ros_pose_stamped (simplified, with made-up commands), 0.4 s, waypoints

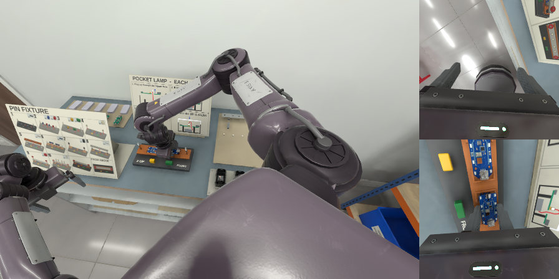R 509 -265 61, 17 -26 -95, 52 -79 31, 30. L 622 128 106, 0 0 -100, 0 -100 0, 110. Base. Head -49 52. Camera 106 -58 680, 40 -47 -79, -76 -65 0
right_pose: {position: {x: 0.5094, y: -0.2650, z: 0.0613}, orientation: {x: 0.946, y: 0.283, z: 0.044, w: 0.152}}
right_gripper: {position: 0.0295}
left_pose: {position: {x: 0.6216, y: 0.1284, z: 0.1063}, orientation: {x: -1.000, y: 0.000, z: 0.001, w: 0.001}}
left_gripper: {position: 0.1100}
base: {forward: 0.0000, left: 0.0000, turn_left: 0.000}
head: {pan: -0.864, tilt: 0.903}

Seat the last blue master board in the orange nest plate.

right_pose: {position: {x: 0.5091, y: -0.2651, z: 0.0571}, orientation: {x: 0.946, y: 0.286, z: 0.045, w: 0.145}}
right_gripper: {position: 0.0000}
left_pose: {position: {x: 0.6210, y: 0.1278, z: 0.1065}, orientation: {x: -1.000, y: 0.000, z: 0.000, w: 0.000}}
base: {forward: -0.0001, left: 0.0000, turn_left: 0.000}
